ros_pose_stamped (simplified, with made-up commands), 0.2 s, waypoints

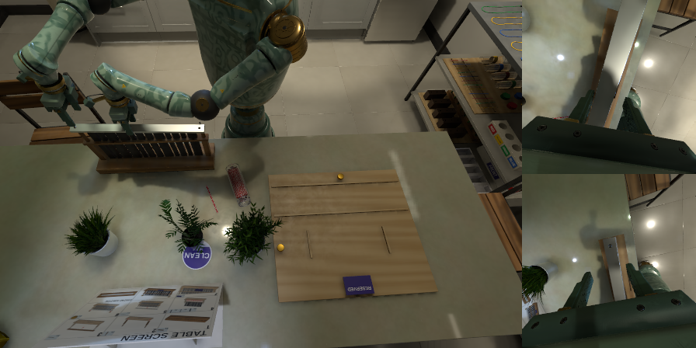R 630 -173 320, 10 -7 -99, -67 -74 -1, 60. L 507 -77 245, 8 -5 -100, -65 -76 -1, 52. Base. Camera 623 680 1013, -35 -32 -88, -70 71 2
right_pose: {position: {x: 0.6300, y: -0.1731, z: 0.3201}, orientation: {x: 0.932, y: -0.357, z: 0.059, w: 0.015}}
right_gripper: {position: 0.0599}
left_pose: {position: {x: 0.5070, y: -0.0770, z: 0.2453}, orientation: {x: 0.937, y: -0.346, z: 0.044, w: 0.009}}
left_gripper: {position: 0.0520}
base: {forward: 0.0000, left: 0.0000, turn_left: 0.000}

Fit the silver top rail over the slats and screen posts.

right_pose: {position: {x: 0.6300, y: -0.1730, z: 0.3202}, orientation: {x: 0.932, y: -0.357, z: 0.059, w: 0.015}}
left_pose: {position: {x: 0.5022, y: -0.0719, z: 0.2571}, orientation: {x: 0.937, y: -0.346, z: 0.041, w: 0.007}}
